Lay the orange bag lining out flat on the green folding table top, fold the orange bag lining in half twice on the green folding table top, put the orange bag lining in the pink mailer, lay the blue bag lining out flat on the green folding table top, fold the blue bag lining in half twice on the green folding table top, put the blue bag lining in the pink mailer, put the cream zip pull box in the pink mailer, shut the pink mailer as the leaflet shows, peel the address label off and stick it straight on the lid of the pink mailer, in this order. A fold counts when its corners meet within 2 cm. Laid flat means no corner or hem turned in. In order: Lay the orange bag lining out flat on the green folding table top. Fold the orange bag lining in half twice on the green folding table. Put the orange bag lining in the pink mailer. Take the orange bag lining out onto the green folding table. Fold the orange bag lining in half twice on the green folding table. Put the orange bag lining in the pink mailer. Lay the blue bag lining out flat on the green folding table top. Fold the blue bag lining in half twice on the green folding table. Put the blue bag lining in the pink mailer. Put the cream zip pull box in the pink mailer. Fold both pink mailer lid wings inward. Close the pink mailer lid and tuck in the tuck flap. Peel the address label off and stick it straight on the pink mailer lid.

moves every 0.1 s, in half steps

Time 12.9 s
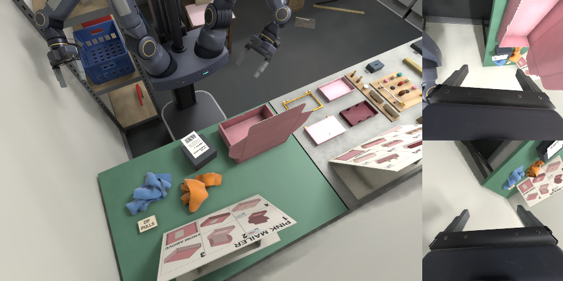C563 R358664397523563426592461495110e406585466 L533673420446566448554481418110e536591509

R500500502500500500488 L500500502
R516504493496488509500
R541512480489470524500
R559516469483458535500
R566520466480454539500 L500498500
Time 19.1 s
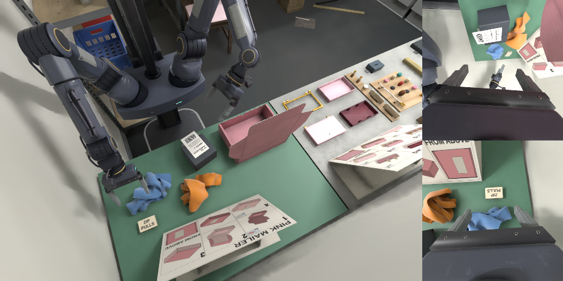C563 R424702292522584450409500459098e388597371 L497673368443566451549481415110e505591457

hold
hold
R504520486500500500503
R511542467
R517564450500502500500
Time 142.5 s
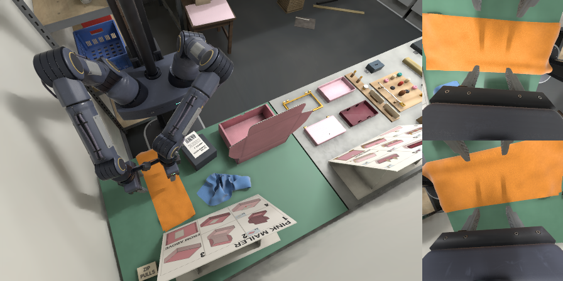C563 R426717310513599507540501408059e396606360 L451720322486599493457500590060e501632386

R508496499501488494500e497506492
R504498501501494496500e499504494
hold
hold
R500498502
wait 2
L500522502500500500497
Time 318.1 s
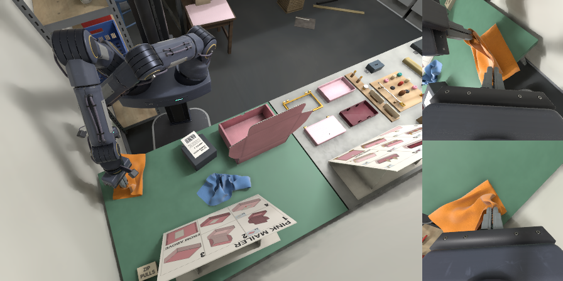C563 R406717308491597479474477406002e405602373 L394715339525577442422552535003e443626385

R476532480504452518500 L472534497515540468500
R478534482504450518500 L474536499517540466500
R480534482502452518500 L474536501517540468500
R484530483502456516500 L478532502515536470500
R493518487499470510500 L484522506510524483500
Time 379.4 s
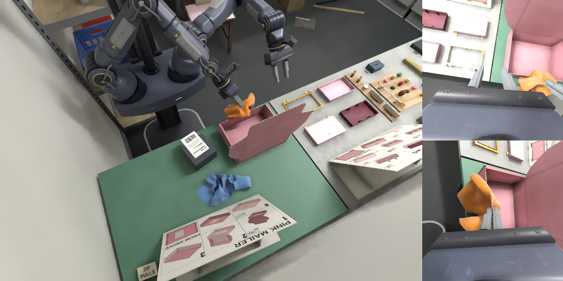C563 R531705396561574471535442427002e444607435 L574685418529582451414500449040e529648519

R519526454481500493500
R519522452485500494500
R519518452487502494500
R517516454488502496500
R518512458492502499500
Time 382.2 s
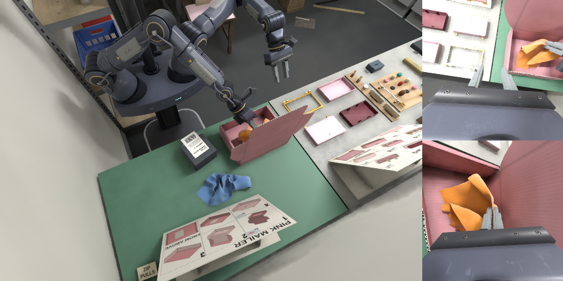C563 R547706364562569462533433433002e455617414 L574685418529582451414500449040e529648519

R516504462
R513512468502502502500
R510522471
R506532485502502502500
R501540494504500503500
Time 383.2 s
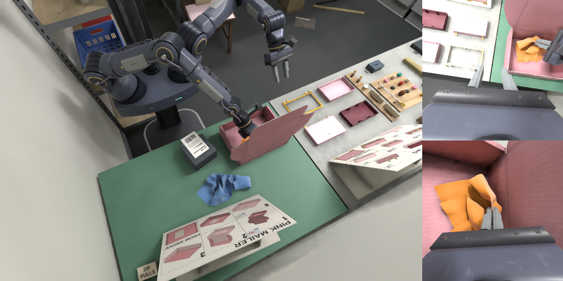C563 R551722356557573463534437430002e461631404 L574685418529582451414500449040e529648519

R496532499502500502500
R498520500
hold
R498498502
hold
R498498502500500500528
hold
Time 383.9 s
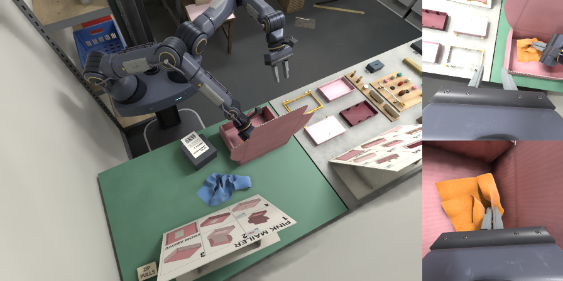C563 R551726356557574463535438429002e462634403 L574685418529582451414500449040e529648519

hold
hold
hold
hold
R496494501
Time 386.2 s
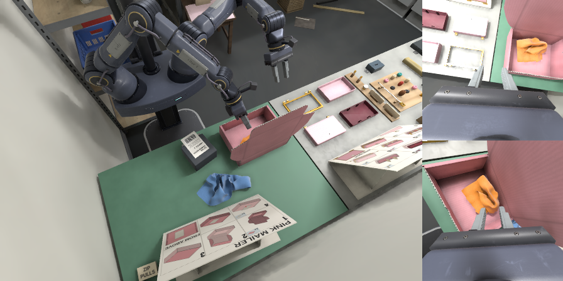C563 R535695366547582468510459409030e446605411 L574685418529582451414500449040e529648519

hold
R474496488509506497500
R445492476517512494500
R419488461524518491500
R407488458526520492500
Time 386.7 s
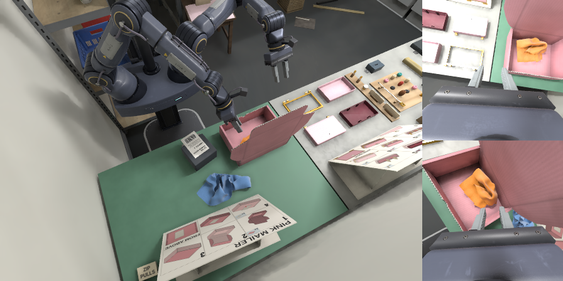C563 R523693360548584474499470405030e439599404 L574685418529582451414500449040e529648519

R402488455527522492500
R404488455527522492500
R402490453526522492500
R402494451521524493504
R403498447519524495500
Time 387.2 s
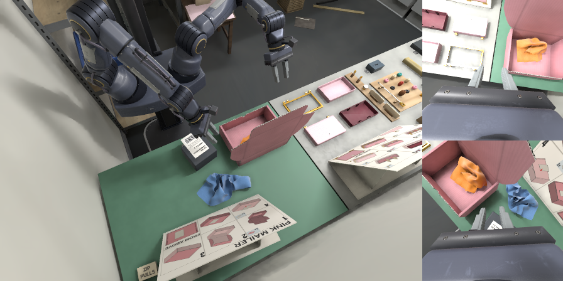C563 R499691348550585482478492403030e419590386 L574685418529582451414500449040e529648519

R405500445515524494500
R405506443511526496500
R404510441508526499500
R406514439504526501500
R408518438502526500500
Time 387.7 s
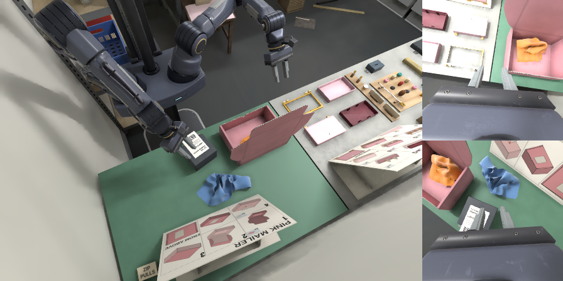C563 R475694332547585477456500410034e403587377 L574685418529582451414500449040e529648519

R406520437502528502500
R408518438502528502500
R406518437502528502500
R405518435500528502500
R406516437500528502500
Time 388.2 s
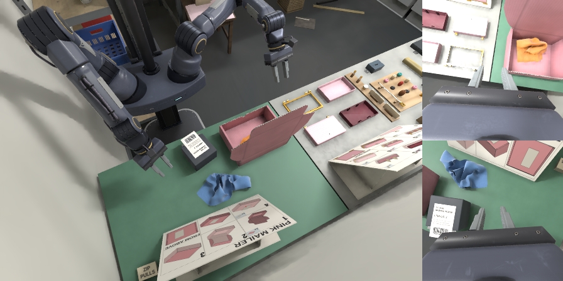C563 R451699315539586468436500423034e395588372 L574685418529582451414500449040e529648519

R410518442500526502500
R417516445500524500500
R434512456500518500500
R461506476500512500500
R483502491
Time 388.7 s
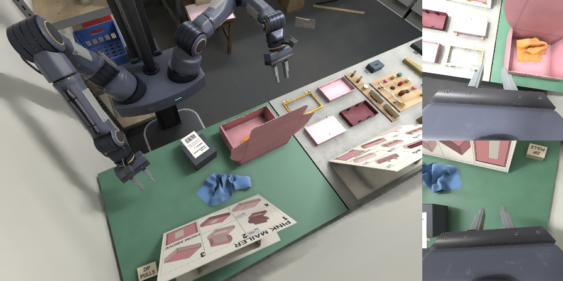C563 R435702304533586462424500435034e389590367 L574685418529582451414500449040e529648519

hold
R500498502
hold
L498498498
L499502492498498500500
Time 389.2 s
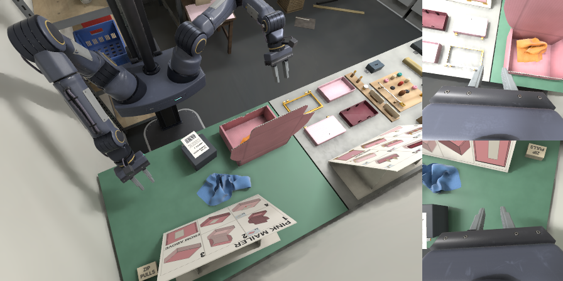C563 R436702304533587462424500435034e389590367 L574685418529582451414500449040e529648519

L502508484498496500500
L504514474500494500500
L505518464500494498500e524484473
L505524454498492498500e530482464
L504526448496492497500e530480462
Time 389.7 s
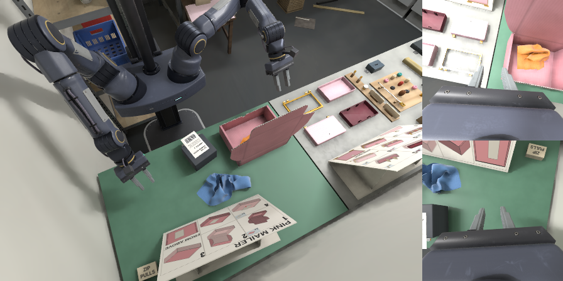C563 R436702304533587462424500435034e389590367 L576690409532581452417500444040e534646513

L503528442494492497500e533478452
L500532435494492497500e537476445
L496532431492494497500e536472437
L491530426491496495500e533464432
L487528423489498494500e529460428
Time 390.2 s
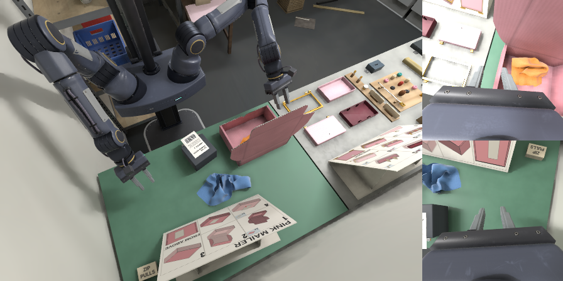C563 R436702304533587462424500435034e389590367 L576699390538577449420499440040e543639498

L479526424488500496500e524456423
L473526425488504496500e519450416
L468524430488506498500e513450417
L461520434488510500500e505448416
L456518443489512504500e496448419
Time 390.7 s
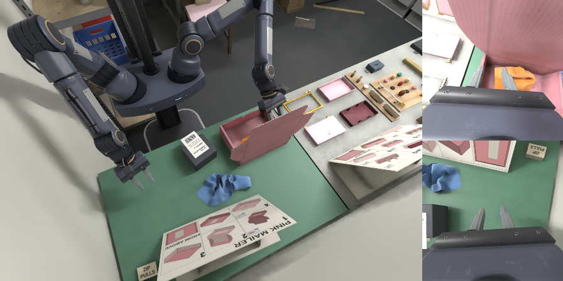C563 R436702304533587462424500435034e389590368 L568706371536571439417494444040e548627477

L453516452491514507500e488444421
L453514465495516509500e481442424
L453512477500514512500e474442429
L457508489504512513500e467442436
L462506500506512513500e461444439
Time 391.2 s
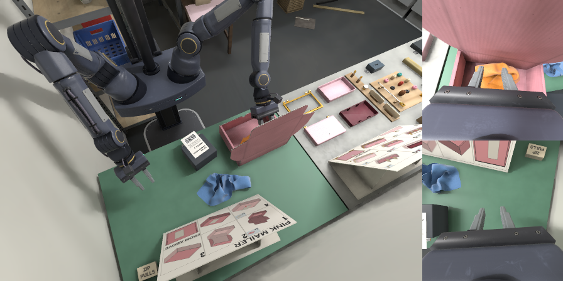C563 R435702304533587462424500435034e389590368 L557710364521572434412485455040e543613459

L468504513510510514500e457446449
L474502524514506514500
L481498532518502515500
L488496537518500513500e456458469
L494492538519496511500e461464478
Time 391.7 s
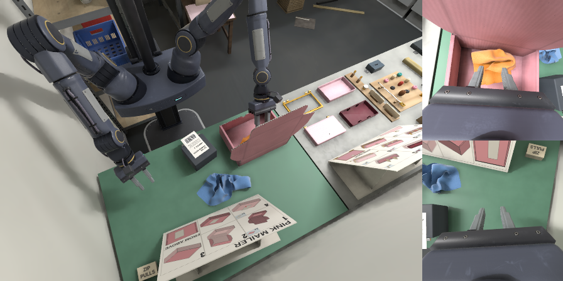C563 R435702304533587462424500435034e389590368 L552710371509582444412480456040e531600449

L500492542519494509500e462468484
L502488543519492507500e464470486
L504488541517492505500e467476491
R498498502 L506488539516492504500e473480494
L505488533514492504500e478484497
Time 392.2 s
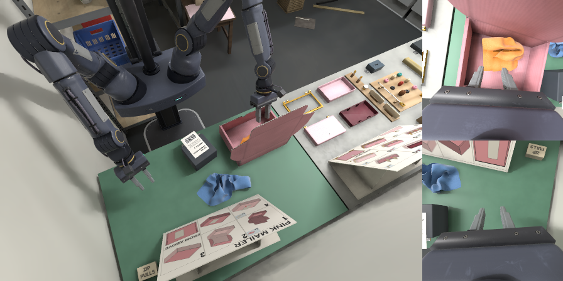C563 R435702304533587462424500435034e389590368 L553708381508590458417483447040e523593447

L504488527510492501500
L503492521508494501500
L500496514
L501496508502498500500
hold
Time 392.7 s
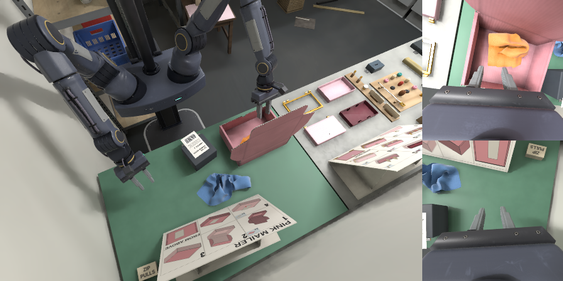C563 R435702304533587462424500435034e389590368 L554706385509592462419484443040e520591447

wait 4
L500500502
hold
hold
hold
L501520496502500498488
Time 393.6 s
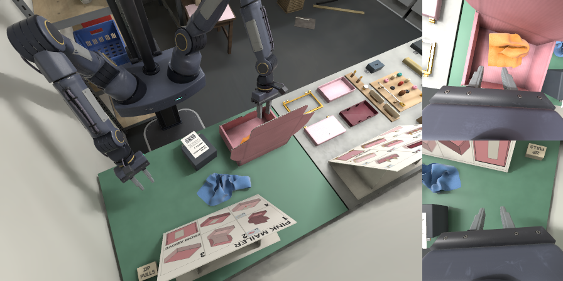C563 R435702305533587462424500435034e389590368 L554707385509592463419485443040e520591447

L501546490
L502568484504500499500
L505572482505498497500
L504564484
L501550490
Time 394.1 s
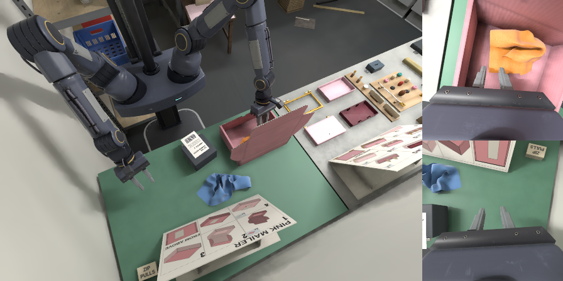C563 R435702304533587462424500435034e389590368 L555723381510593466419488442028e528600435

L503538494500500498500
L501532494
L501530492
L501528494
L502518498
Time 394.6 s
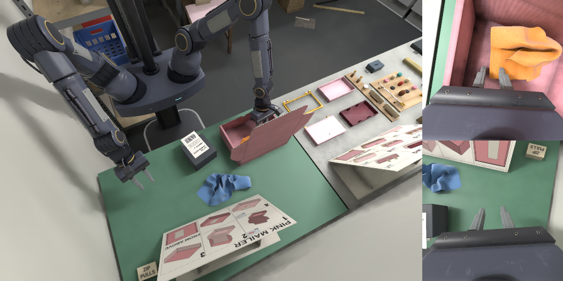C563 R435702304533587462424500435034e389590368 L556732379511593466419488442028e532606430

hold
L498498502
hold
hold
L500500500
L500502500
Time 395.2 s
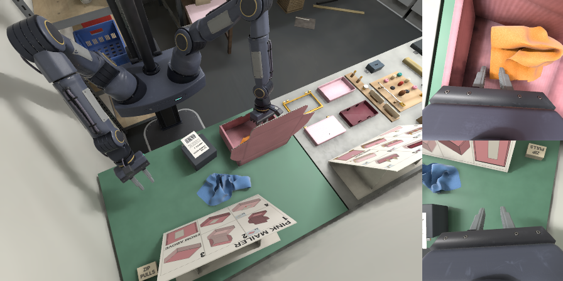C563 R435702304533587462424500435034e389590368 L556732379511593466419488442028e533607430

L500504500
L500504500500500500486
hold
hold
L498502500
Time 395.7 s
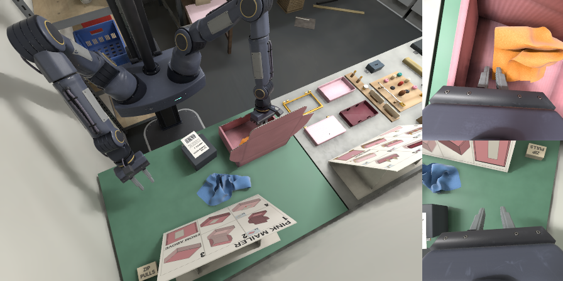C563 R435702304533587462424500435034e389590368 L557733379511593466419489442014e533608430

L496502501500500500486
hold
hold
hold
hold
L498504502
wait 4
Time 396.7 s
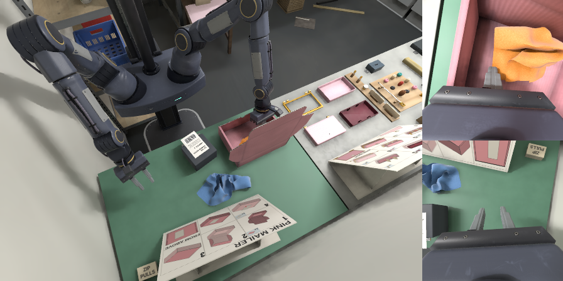C563 R435702304533586462424500435034e389590368 L556733378511593466419489442000e533608429

L498480502500500502520
L498458502500496502540
L500450500501482508540
L496458497506466517540
L499470496509452524540
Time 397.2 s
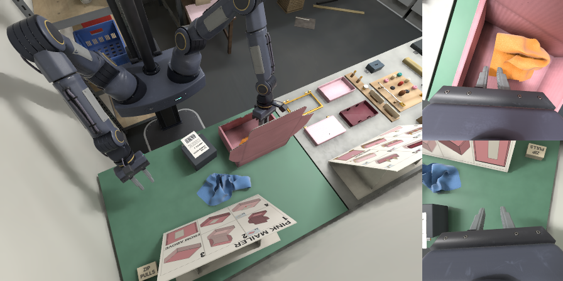C563 R435702305533587462424500435034e389590368 L556724378508595470431484429026e527602430

L497480495508442527528
L496488497508438527500
L496490497510436528500
L495492495510436526500
L495494493510434526500
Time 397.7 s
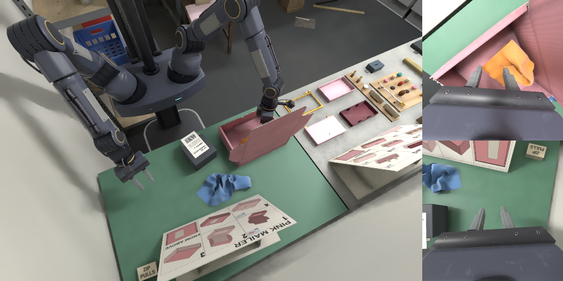C563 R435702304533587462424500435034e389590368 L556721377499598480485480403047e521601421

L495500493511434522500
L495504495513434520500
L495506493513434518500
L495506493513436518500
L495506493512442516500
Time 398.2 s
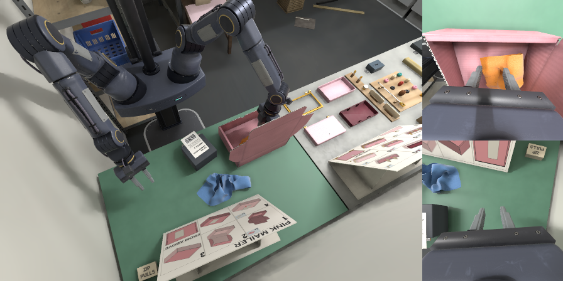C563 R435702304533587462424500435034e389590368 L555722375490599489544494411047e517605411

L495506495510450512500
L496504497507470507500
hold
hold
hold
hold
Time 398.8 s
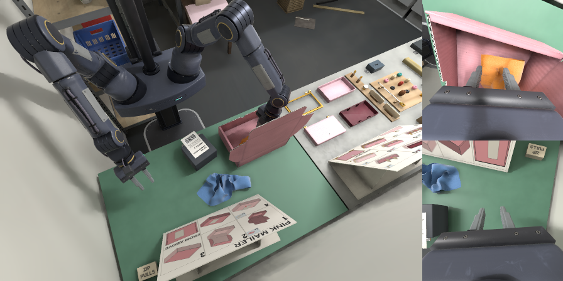C563 R435702304533587462424500435034e389590368 L554723374487599491560500420047e516607407

L501514506
L503528509
L505536509
L503532505
L501528504
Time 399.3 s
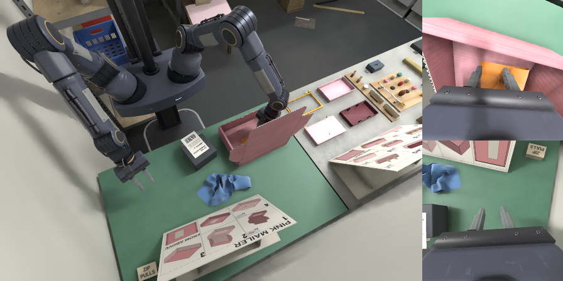C563 R435702304533587462424500435034e389590368 L555731376487599491560500420047e519611405

L500522502
L498514502
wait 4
L500502502
hold
L498504502
L498504502500500500490
L498504502500500500490
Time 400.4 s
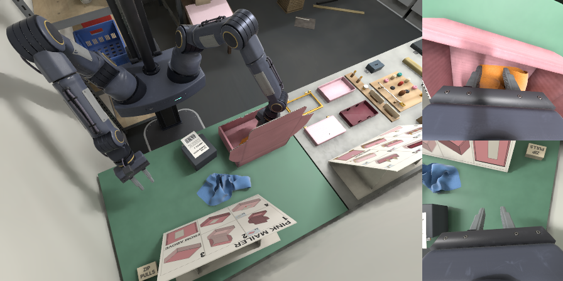C563 R435702304533587462424500435034e389590368 L555733376488599490560500420047e520613405

L498504502500500500490
hold
L500506502500500500490
L500504502500500500490
L498504502500500500497
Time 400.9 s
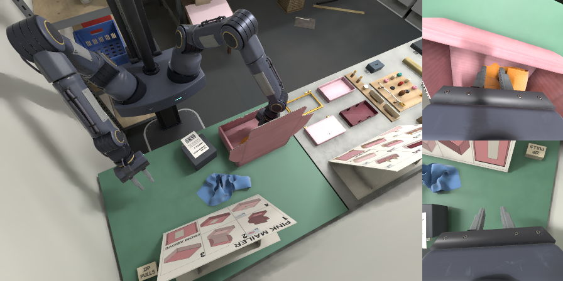C563 R435702304533586462424500435034e389590368 L555733375488599491560500420025e520613404

hold
L498504502500500500490
L498504502500500502490
L499504504500500502492
L499506504500500500492
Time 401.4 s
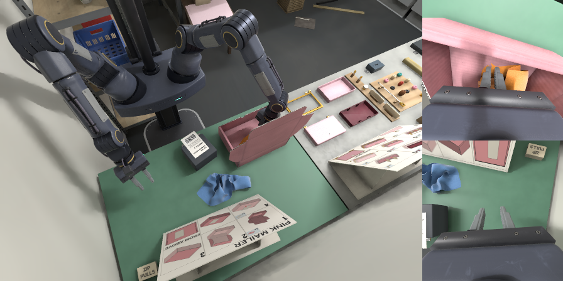C563 R435702304533587462424500435034e389590368 L555733375487599490560500420007e520613405

L498506502
L498504502
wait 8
L498506502
hold
L497504504
hold
hold
L498506502
hold
L498504502
hold
hold
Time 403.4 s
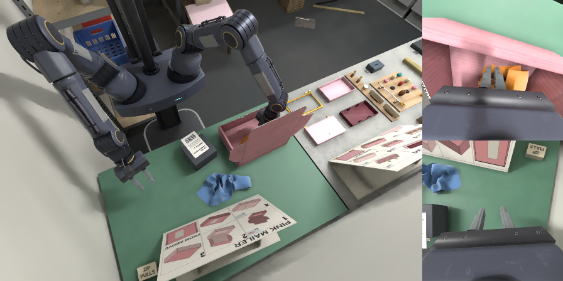C563 R435702304533586462424500435034e389590368 L555733375488599490560500420007e520613404

hold
hold
hold
L498506502
hold
hold
L498504502
hold
hold
hold
hold
hold
L498506502
hold
L498504502
hold
hold
hold
hold
L498506502
hold
hold
L498504502
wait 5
L498480502
L497452504
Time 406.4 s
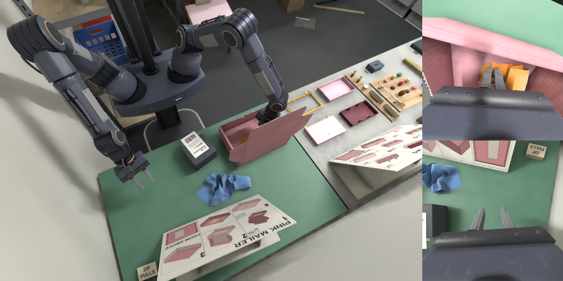C563 R435702304533587462424500435034e389590368 L555731375488599491560500420006e519613405

L494424501496504499495
L488412502494508497500
L477406503489514494500
L500502502500500500500
hold
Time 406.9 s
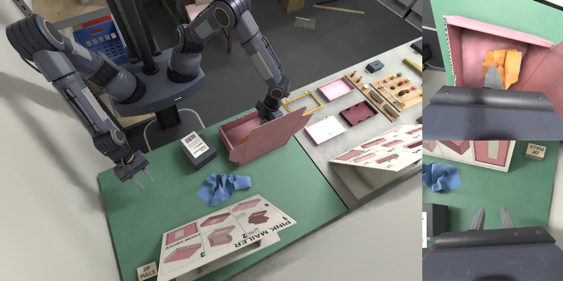C563 R435702305533586462424500435034e389590368 L554719376489599489557497418000e514601413

hold
hold
hold
L499476504495514495500
L503454507491532491540
